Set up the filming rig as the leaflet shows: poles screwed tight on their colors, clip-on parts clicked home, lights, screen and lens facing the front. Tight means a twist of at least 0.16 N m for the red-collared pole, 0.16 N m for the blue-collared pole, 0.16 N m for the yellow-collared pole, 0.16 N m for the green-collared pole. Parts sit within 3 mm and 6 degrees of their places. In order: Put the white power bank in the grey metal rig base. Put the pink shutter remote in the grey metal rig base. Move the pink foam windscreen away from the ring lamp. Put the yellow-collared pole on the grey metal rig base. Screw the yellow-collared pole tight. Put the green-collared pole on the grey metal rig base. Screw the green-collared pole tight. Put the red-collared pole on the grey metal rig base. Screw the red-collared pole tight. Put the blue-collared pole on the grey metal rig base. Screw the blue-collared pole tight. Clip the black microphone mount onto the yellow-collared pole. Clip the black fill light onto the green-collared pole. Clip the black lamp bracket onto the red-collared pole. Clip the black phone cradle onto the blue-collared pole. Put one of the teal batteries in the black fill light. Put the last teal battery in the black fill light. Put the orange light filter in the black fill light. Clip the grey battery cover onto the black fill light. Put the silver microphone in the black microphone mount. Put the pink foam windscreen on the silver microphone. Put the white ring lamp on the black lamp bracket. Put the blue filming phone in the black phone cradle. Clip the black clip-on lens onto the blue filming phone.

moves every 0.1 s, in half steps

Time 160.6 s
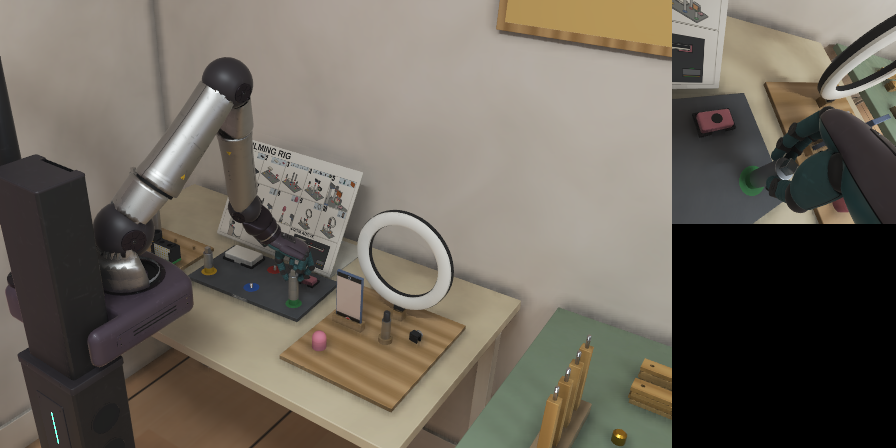C528 R477733622500600501600500505017t516529625i523560625m506562625r490542556l478542551e447599586

R498496496498628501500
R495496496498616501500
R495496496496578502500
R495496496498538501500t502513496i499494498m500495498
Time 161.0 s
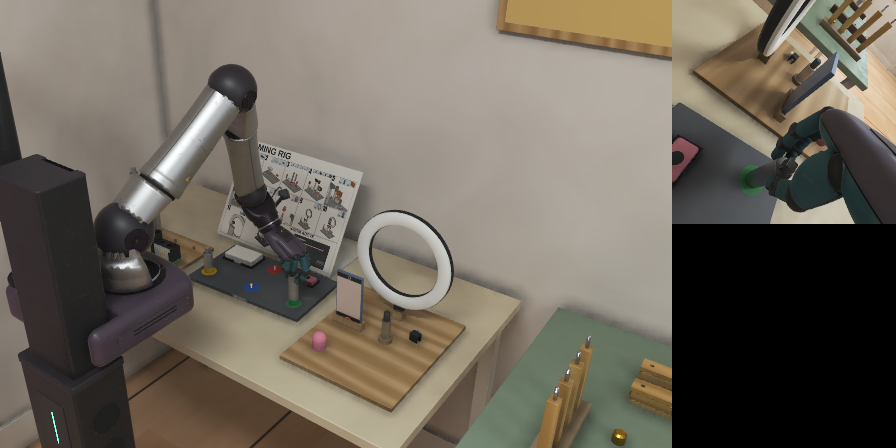C528 R477733622500600500582500443017t517530624i524561625m506563625r490542556l478542551e449605592

Rt500502500i500498500m500499500
Rt499497500i500501500m500501500
Rt499496500i499503500m500503500
Rt499496499i499503499m500504499
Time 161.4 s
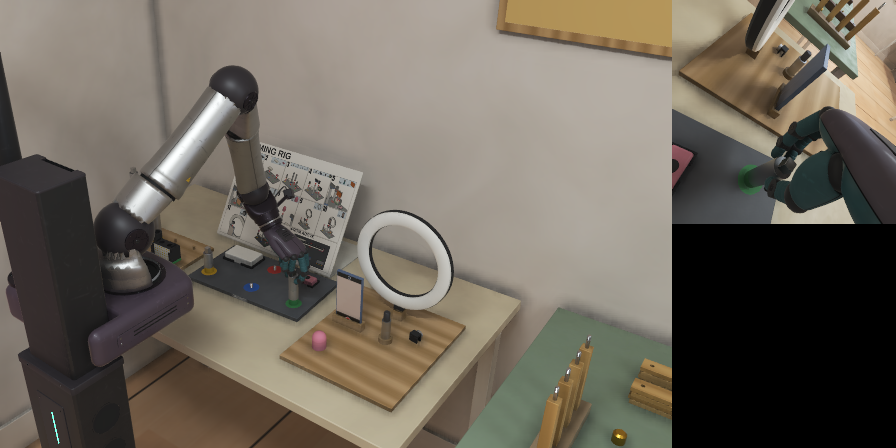C528 R477733622500600500579500439022t517527625i524563626m506565625r490542556l478542551e449605592

Rt499497500
Rm500501500
hold
R500500500500482500500m500499500
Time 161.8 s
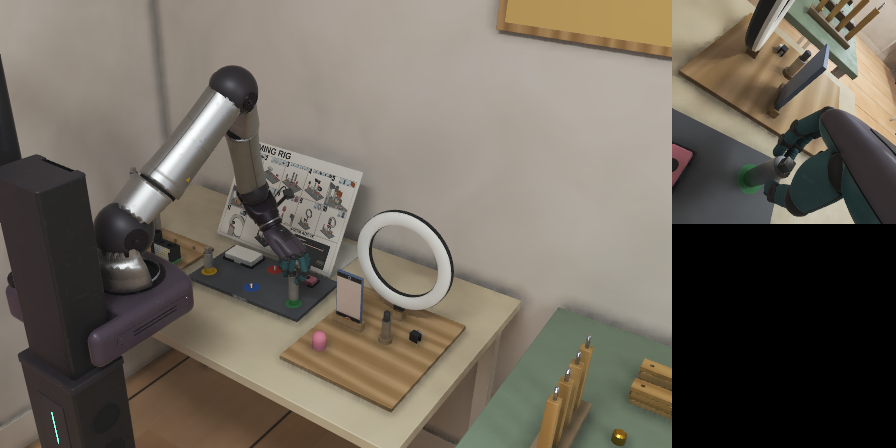C528 R477733622500600500579500439027t516524625i523565625m506567625r490542556l478542551e449605592

R502500499500442500500
R502500499500402500500i500501500
R499498498500380500500t499501499i500502500r500498503l500499501
R497500499500376500500m500501500r500498506l501498505e499470451
